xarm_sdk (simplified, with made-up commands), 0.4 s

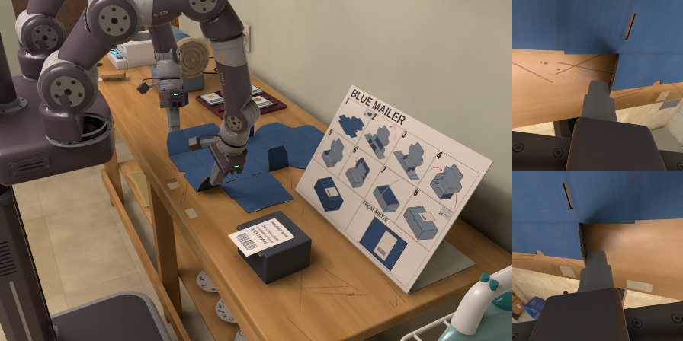R 361 -185 52, -14 38 -91, 1 -92 -39, 0. L 360 112 51, -13 -39 -91, 0 -92 39, 0. Base. Camera -54 -1175 724, 40 76 -52, 88 -47 0
right.set_servo_cartesian([360.8, -185.2, 51.9, -157.0, 7.2, 3.5])
right.set_gripper_position(0)
left.set_servo_cartesian([359.8, 111.9, 50.7, 156.8, 6.8, -2.7])
left.set_gripper_position(0)
base.move(0.0, 0.0, 0.0)

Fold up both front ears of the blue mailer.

right.set_servo_cartesian([360.5, -141.4, 57.1, -159.0, 7.4, 3.2])
right.set_gripper_position(3)
left.set_servo_cartesian([360.5, 67.6, 55.7, 158.3, 6.9, -2.5])
left.set_gripper_position(3)
base.move(-0.1, 0.0, 0.0)
